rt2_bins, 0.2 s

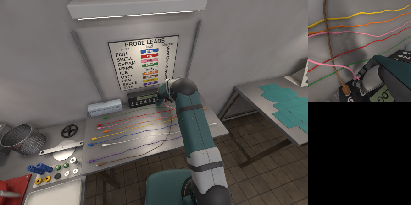R 720 92 893, 67 -42 -61, -19 70 -69, 0, tips 16 36 124, 16 57 126, 7 44 64. Base. Head 0 48. Camera 18 172 1661, 67 -1 -74, -1 -100 0

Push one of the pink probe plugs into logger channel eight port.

0 130 128 128 128 128 128 255 128 128 128 128 128 128 128 129 128 128 128 128 128 128
